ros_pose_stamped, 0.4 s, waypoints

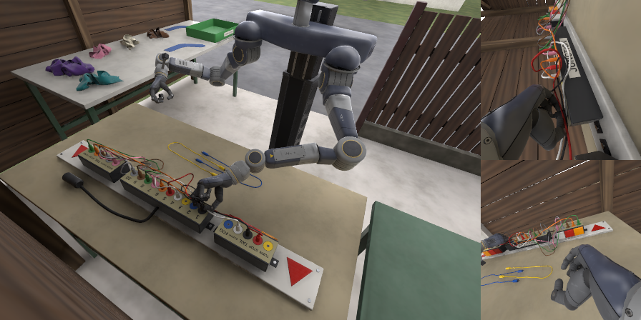R 397 -431 921, 8 82 -57, 100 -9 0, 11, tips 18 28 106, 18 65 108, 7 43 75, -10 41 66, -22 39 59. L 694 93 865, 81 26 -52, -39 91 -16, 0, tips 15 -36 106, 19 -57 108, 7 -45 63, -10 -43 56, -22 -42 51. Base. Camera 953 408 1482, -59 -41 -70, -61 79 6
right_pose: {position: {x: 0.3970, y: -0.4309, z: 0.9212}, orientation: {x: -0.656, y: -0.597, z: -0.342, w: 0.311}}
right_gripper: {position: 0.0110}
right_thumb: {thumb_x: 0.0178, thumb_y: 0.0284, thumb_z: 0.1058}
right_index: {index_x: 0.0175, index_y: 0.0655, index_z: 0.1075}
right_middle: {middle_x: 0.0066, middle_y: 0.0433, middle_z: 0.0746}
right_ring: {ring_x: -0.0099, ring_y: 0.0406, ring_z: 0.0660}
right_little: {little_x: -0.0219, little_y: 0.0391, little_z: 0.0591}
left_pose: {position: {x: 0.6944, y: 0.0931, z: 0.8646}, orientation: {x: -0.215, y: 0.846, z: 0.031, w: 0.487}}
left_gripper: {position: 0.0002}
left_thumb: {thumb_x: 0.0153, thumb_y: -0.0357, thumb_z: 0.1062}
left_index: {index_x: 0.0185, index_y: -0.0568, index_z: 0.1082}
left_middle: {middle_x: 0.0066, middle_y: -0.0450, middle_z: 0.0632}
left_ring: {ring_x: -0.0101, ring_y: -0.0426, ring_z: 0.0562}
left_little: {little_x: -0.0220, little_y: -0.0418, little_z: 0.0513}
base: {forward: 0.0000, left: 0.0000, turn_left: 0.000}

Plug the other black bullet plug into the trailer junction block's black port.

right_pose: {position: {x: 0.3974, y: -0.4311, z: 0.9210}, orientation: {x: -0.656, y: -0.597, z: -0.341, w: 0.311}}
right_gripper: {position: 0.0113}
right_thumb: {thumb_x: 0.0177, thumb_y: 0.0283, thumb_z: 0.1058}
right_index: {index_x: 0.0175, index_y: 0.0654, index_z: 0.1075}
right_middle: {middle_x: 0.0066, middle_y: 0.0433, middle_z: 0.0748}
right_ring: {ring_x: -0.0099, ring_y: 0.0407, ring_z: 0.0658}
right_little: {little_x: -0.0217, little_y: 0.0391, little_z: 0.0591}
left_pose: {position: {x: 0.6935, y: 0.0937, z: 0.8525}, orientation: {x: -0.215, y: 0.847, z: 0.031, w: 0.486}}
left_gripper: {position: 0.0000}
left_thumb: {thumb_x: 0.0211, thumb_y: -0.0627, thumb_z: 0.0854}
left_index: {index_x: 0.0246, index_y: -0.0302, index_z: 0.0868}
left_middle: {middle_x: 0.0066, middle_y: -0.0442, middle_z: 0.0631}
left_ring: {ring_x: -0.0102, ring_y: -0.0427, ring_z: 0.0556}
left_little: {little_x: -0.0211, little_y: -0.0409, little_z: 0.0514}
